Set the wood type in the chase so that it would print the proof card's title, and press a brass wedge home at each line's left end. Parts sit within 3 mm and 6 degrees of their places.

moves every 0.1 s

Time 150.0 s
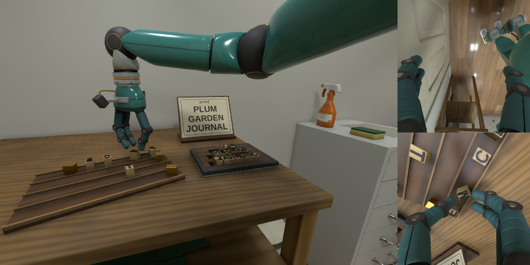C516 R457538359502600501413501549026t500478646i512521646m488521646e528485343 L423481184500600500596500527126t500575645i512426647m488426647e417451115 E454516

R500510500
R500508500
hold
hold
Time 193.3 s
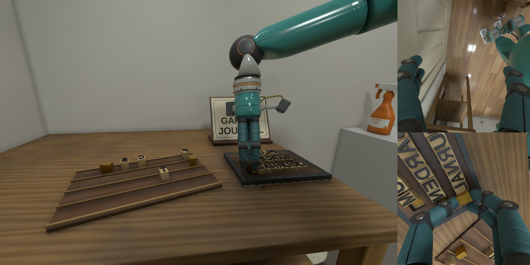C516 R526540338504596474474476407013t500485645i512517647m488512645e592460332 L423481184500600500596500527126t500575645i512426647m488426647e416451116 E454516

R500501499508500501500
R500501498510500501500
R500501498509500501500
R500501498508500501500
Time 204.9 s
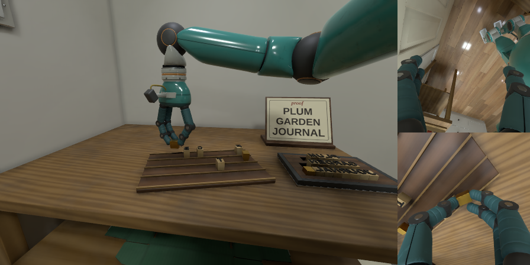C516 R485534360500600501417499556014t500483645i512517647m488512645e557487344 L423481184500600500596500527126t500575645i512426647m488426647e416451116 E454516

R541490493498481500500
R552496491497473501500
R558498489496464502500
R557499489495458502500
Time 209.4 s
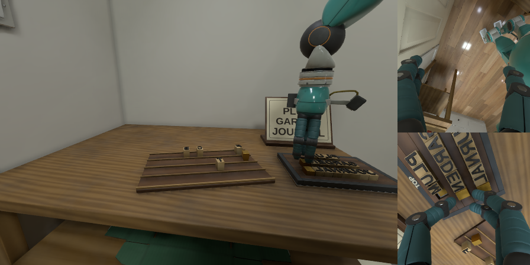C516 R559537344503600499441501419023t500479645i512521647m488517645e588419311 L423481184500600500596500527126t500575645i512426647m488426647e416451116 E454516

R493499496504524496500
R492500495504527496500m500503501e492497503
R492500495504528497500e500502503
R492500496505528498500e502504503
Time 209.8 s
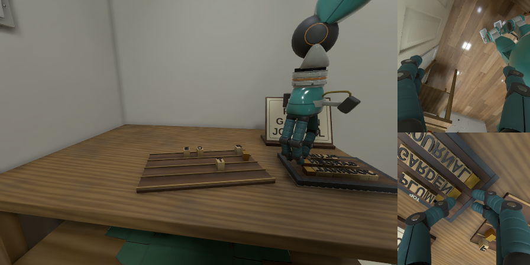C516 R556537342509600503415509449026t500478646i512521647m488520647e584418312 L423481184500600500596500527126t500575645i512426647m488426647e416451116 E454516

R493500497505526498500
R495501498503516499500
R499503499
R500506499500501500500
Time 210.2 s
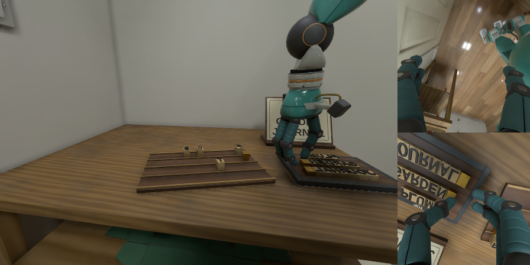C516 R555538341511599505407512467026t500478646i512521647m488521647e583419313 L423481184500600500596500527126t500575645i512426647m488426647e416451116 E454516

R500507500
R500507500
R500507500
R500510500
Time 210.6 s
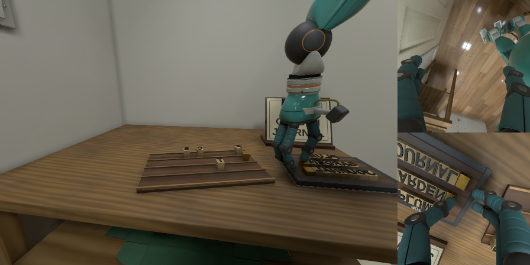C516 R555540341512599506407513467026t500478645i512521647m488521647e584420316 L423481184500600500596500527126t500575645i512426647m488426647e417451116 E454516

R501512500
R500514500
R500515500t500499502
R500516500
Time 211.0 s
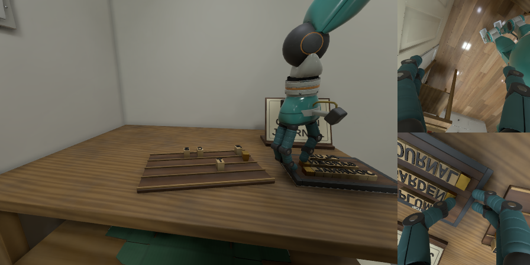C516 R555540341514599507407516467025t500478644i512521647m488521647e584422317 L423481184500600500596500527126t500575645i512426647m488426647e417451116 E454516

R500517500t500499503
R500517500
Rt500499504
hold
hold
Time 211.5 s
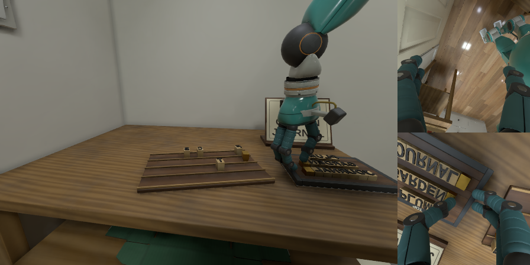C516 R555540342515599507407517467025t500478644i512521647m488521647e583422317 L423481184500600500596500527126t500575645i512426647m488426647e417451116 E454516

R500506500t500498504
R498494501497499505500t500498504
R492483506497492505500
R482474512497483504500t500500501
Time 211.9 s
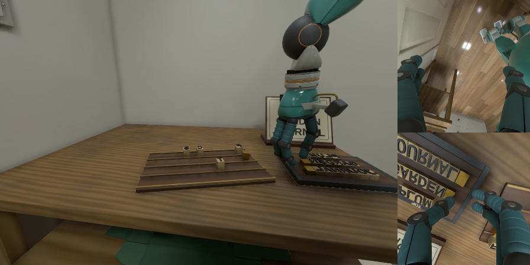C516 R553536342512599505408512462027t500476648i512521647m488521647e584419313 L423481184500600500596501527126t500575645i512426647m488426647e416451115 E454516

R468478518496469504500t500501498
R458487525495459505500
R457496528496461505500t500501498
R461503524497469504500
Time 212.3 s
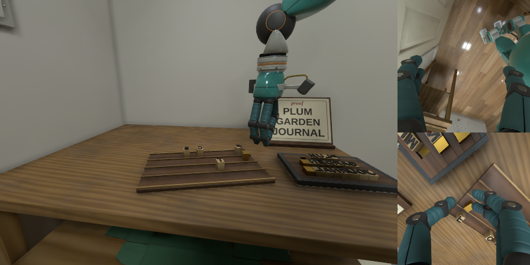C516 R537530352503600502439503421026t500478646i512521647m488521647e590431320 L423481184500600500596500527126t500575645i512426647m488426647e416451115 E454516

R474511516499480503500
R487516508500491502500
R495512503
R498505501501499500500
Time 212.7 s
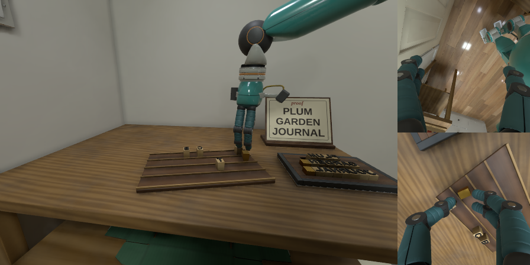C516 R529535356500600500455500411026t500478646i512521647m488521647e593449328 L423481184500600500596500527126t500575645i512426647m488426647e416451115 E454516

hold
R500500499500500500500
hold
hold
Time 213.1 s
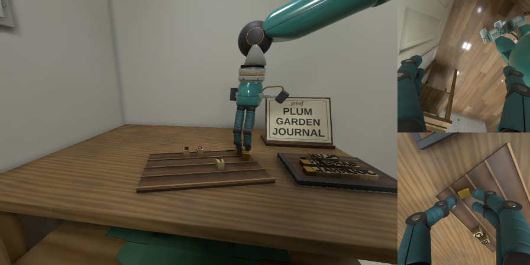C516 R529535356500600501455501411026t500478646i512521647m488521647e593449328 L423481184500600500596500527126t500575645i512426647m488426647e416451115 E454516

R500505500
R500510500
R500512499
R500511499
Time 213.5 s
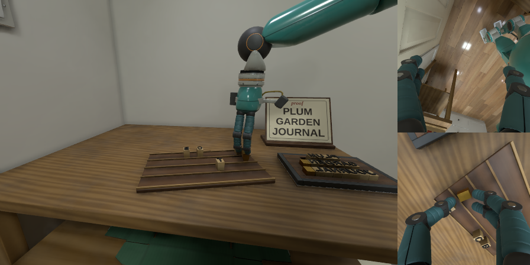C516 R529538356500600501455501411026t500478646i512521647m488521647e593453329 L423481184500600500596500527126t500575645i512426647m488426647e416451115 E454516

R500510500
R500508500
R500505500
hold
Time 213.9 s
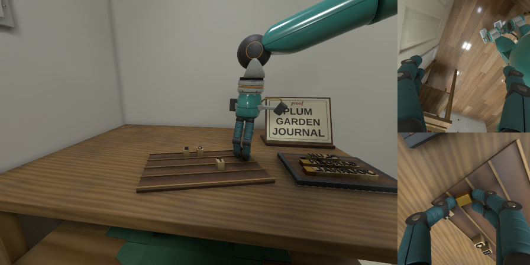C516 R529542356500600501455501411026t500478646i512521647m488521647e594456330 L423481184500600500596500527126t500575645i512426647m488426647e416451115 E454516

hold
hold
Rt500506500i500494500m500495500
hold
Ri500494500m500495500
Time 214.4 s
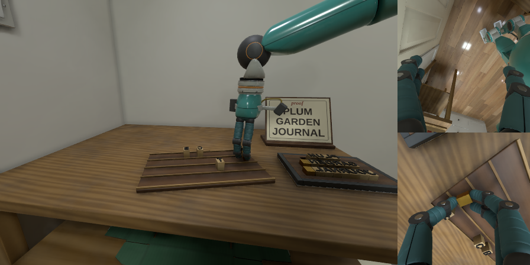C516 R529542356500600501455501411018t500482646i512518647m488517647e594456330 L423481184500600500596500527126t500575645i512426647m488426647e416451116 E454516

Rt500503499i500497499
Rt500506498i500495498m500497499
Rt500507497i500494497m500497498
R500495500t500508497i500493497m500496498
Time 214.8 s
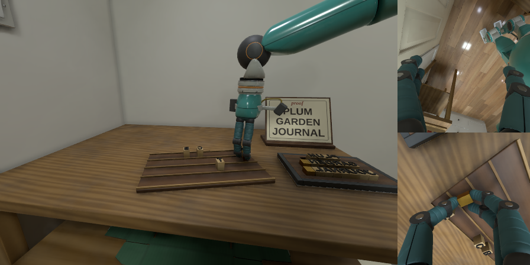C516 R529542356500600501455501411014t500484645i512518647m488513645e594456330 L423481184500600500596500527126t500575645i512426647m488426647e416451115 E454516

R501486500m500497499
R505478499499501500500t500506498i500492498
R512476498498501500500
R523481498496500500500
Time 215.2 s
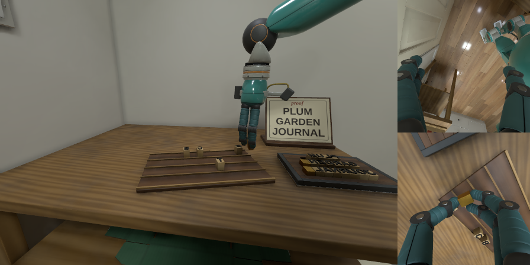C516 R533533355500600499454499411012t500485645i512518647m488511645e592443326 L423481184500600500596500527126t500575645i512426647m488426647e416451115 E454516

R537489498493501501500
R547495498491502501500
R553499497490503501500
R550503497491502501500
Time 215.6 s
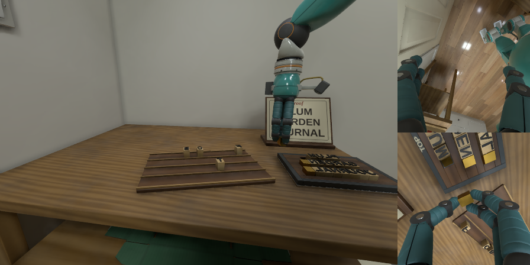C516 R553531354498599486451486414012t500485645i512518647m488511645e590427317 L423481184500600500596500527126t500575645i512426647m488426647e416451115 E454516

R542507497493501500500
R529512497
R516515498498500499500
R507513499
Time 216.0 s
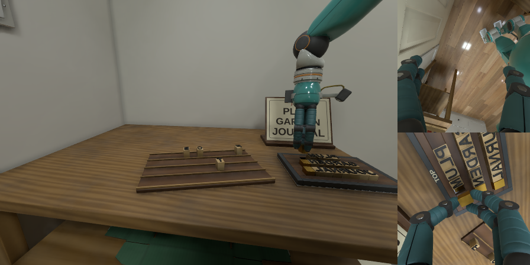C516 R564536353497598480451482415012t500485645i512518647m488511645e592428316 L423481184500600500596500527126t500575645i512426647m488426647e416451116 E454516

R503507500
Rt500504499i500490497
hold
hold
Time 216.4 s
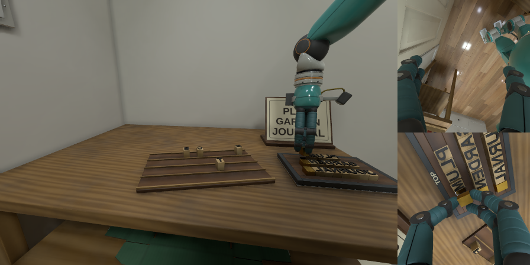C516 R564537353498598481451482415013t500484646i512517647m488511645e592429317 L423481184500600500596500527126t500575645i512426647m488426647e416451116 E454516

R503504501498504501500
R506508501496506501500i500493497
R505508501497504501500m500501500
R502506501i500494498
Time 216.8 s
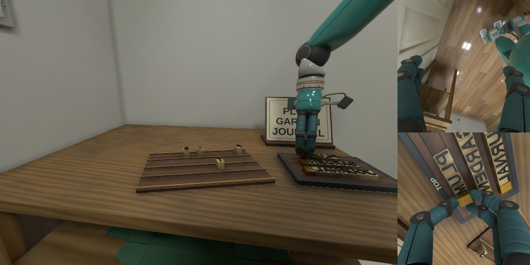C516 R566540353495597477446478419013t500484646i512517647m488511645e593431318 L423481184500600500596500527126t500575645i512426647m488426647e416451115 E454516

R501503502i500493497
Ri500492497m500499500
R500501501504500499500t500505498i500491497m500499500
R499501499508500499500
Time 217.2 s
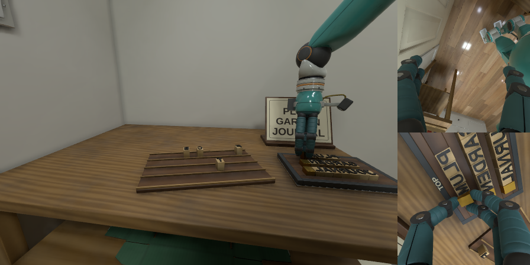C516 R566540354496598481446482418012t500485645i512518647m488511645e593431318 L423481184500600500596500527126t500575645i512426647m488426647e416451115 E454516

R500501498509500499500
R500501497509500498500
R500501497508501499500
R499501498506500499500
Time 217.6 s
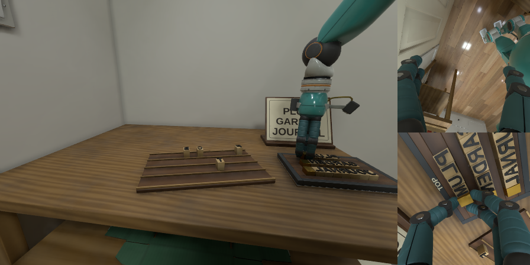C516 R566541353498600494445493417012t500485645i512518647m488511645e591426315 L423481184500600500596500527126t500575645i512426647m488426647e416451116 E454516

R499500499504500499500
R499500499501500500500
hold
hold
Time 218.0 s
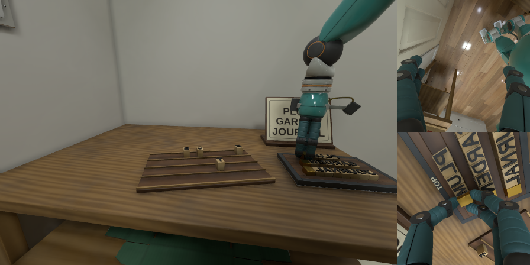C516 R566541353498600495445495416012t500485645i512517647m488511645e590425315 L423481184500600500596500527126t500575645i512426647m488426647e416451115 E454516

R501500501t500504499i500494498
Rt500501499i500498499
Rt500499500i500501500m500501500
R500499500t500498500i500502500m500502500
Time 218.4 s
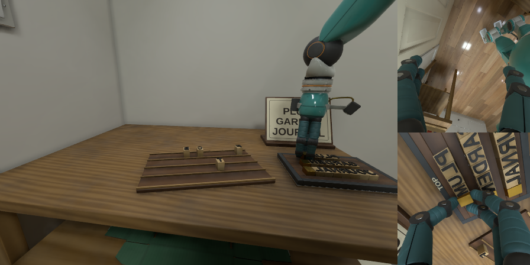C516 R566541353498600495446495416014t500483645i512519647m488511645e590425315 L423481184500600500596500527126t500575645i512426647m488426647e416451116 E454516

R500496500t500497500i500503500m500504500
R499492500500501500500t500496500i500504500m500505500
R498491499501505498500
R497492498502511497500t500497500i500501500m500505501
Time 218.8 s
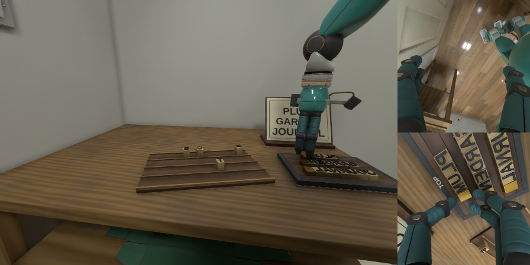C516 R566538353500600496441497419022t500480645i512522647m488516645e590423313 L423481184500600500596500527126t500575645i512426647m488426647e416451116 E454516

R494496498502521496500i500499500e484489501
R492499498503530495500m500504502
R491500497504533494500m500503501e480492504
R490500497504534495500e489497503
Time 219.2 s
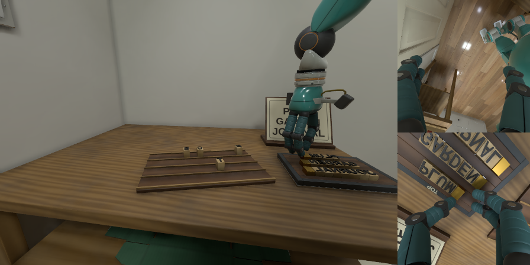C516 R562537352507600500413507452025t500478645i512521647m488520646e582418314 L423481184500600500596500527126t500575645i512426647m488426647e416451115 E454516

R490500497505535496500e498502503
R491500497505533497500e504505503
R495501499503521498500e506506502
R498503500e506506502
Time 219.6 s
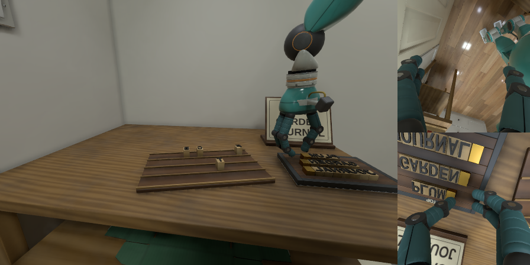C516 R559537351512599502401512488026t500478645i512521647m488521646e582420315 L423481184500600500596500527126t500575645i512426647m488426647e416450116 E454516

R500505500
R500507500
R500508500
R500508500
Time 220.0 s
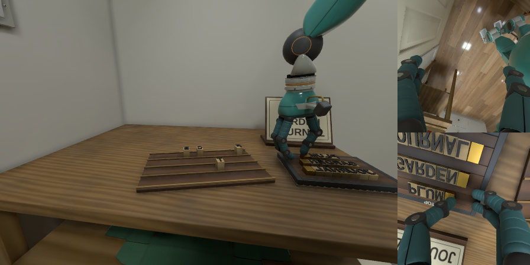C516 R559539351513599502402513488025t500479645i512521647m488521646e583422317 L423481184500600500596500527126t500575645i512426647m488426647e416451116 E454516

R500510500500500501500
R501512500
R500514500t500499501
R500516500t500499502
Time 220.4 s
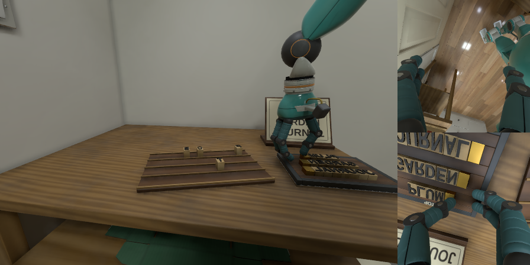C516 R560540352514599503402514488026t500478644i512521647m488521646e583423318 L423481184500600500596500527126t500575645i512426647m488426647e416451116 E454516

R500517500
R500517500t500499503
R500518500t500499504
hold
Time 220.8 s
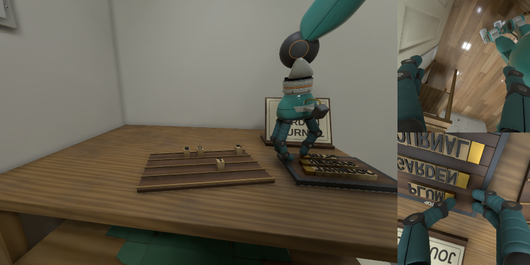C516 R560540352516599503402516488026t500478644i512521647m488521646e583423319 L423481184500600500596500527126t500575645i512426647m488426647e417451116 E454516

Rt500498504
R501518500
R501516500t500493504i500505500m500506500
R501507500t500482503i500513499m500514500
R502495499t500474503i500517500m500517500
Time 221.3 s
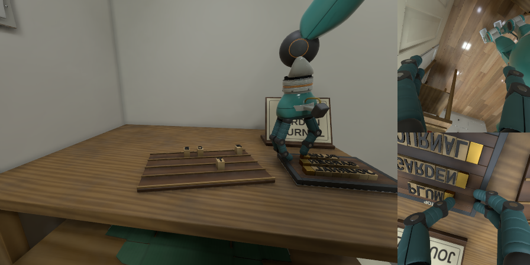C516 R559539351515599503402515488032t500476645i512526647m488526647e583423318 L423481184500600500596500527126t500575645i512426647m488426647e416451116 E454516

R507476499500501504500t500472501
R510457497501503504500t500482499e511474466
R510454496501504504500t500500498e515478463
R510460496500504504500t500508499
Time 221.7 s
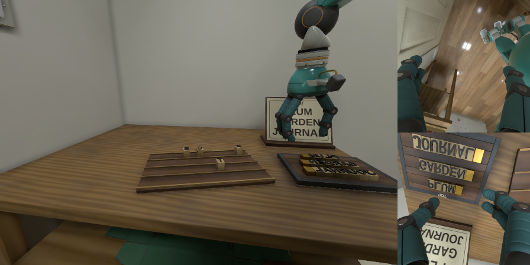C516 R562525350509599503401510492069t500451646i512538647m488538646e586414305 L423481184499600500596500527126t500575645i512426647m488426647e416451116 E454516

R509464498500505503500t500508499m500501500e516491468
R508464499501505503500e531504470
R508466497500505503500e541518474
R509468497500505503500t500501500e543528479
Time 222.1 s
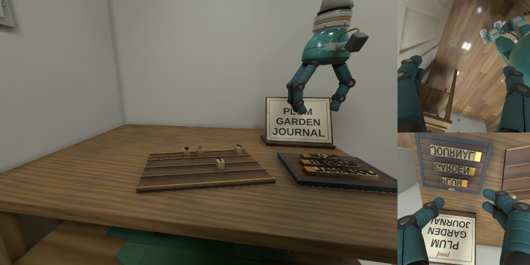C516 R566509349504600504400505499062t500459645i512539647m488539646e599415292 L423481184500600500596500527126t500575645i512426647m488426647e416451116 E454516

R508469498501505503500e540535483
R508466499501504503500e536539488
R509466498500504502500e529539494
R510478497e520533498
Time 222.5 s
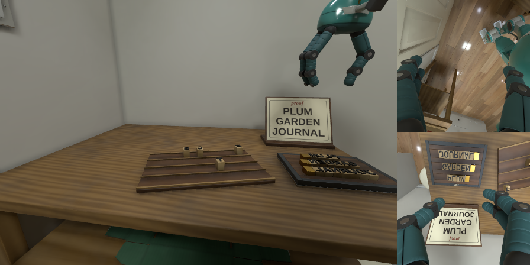C516 R570495348500600504400500506062t500460645i512539647m488539646e614431286 L423481184500600500596500527126t500575645i512426647m488426647e416451115 E454516

R508493497500501500500e513526501
R505500499e507515501
hold
hold
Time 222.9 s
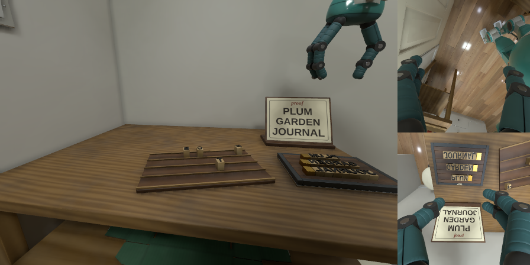C516 R572493347500600504400500507062t500460645i512539647m488539646e618438286 L423481184500600500596500527126t500575645i512426647m488426647e416451115 E454516

hold
hold
hold
hold
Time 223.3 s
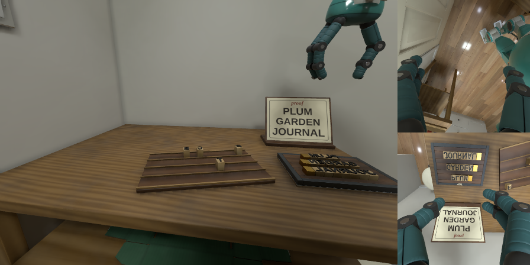C516 R572493347500600504400500507062t500460645i512539647m488539646e618438286 L423481184500600500596500527126t500575645i512426647m488426647e416451116 E454516

hold
hold
hold
hold
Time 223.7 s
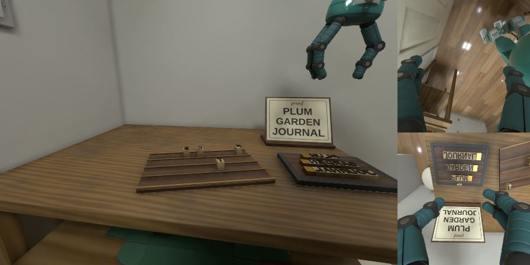C516 R572493347500600504400500507062t500460645i512539647m488539646e618438286 L423481184500600500596500527126t500575645i512426647m488426647e416451116 E454516

done
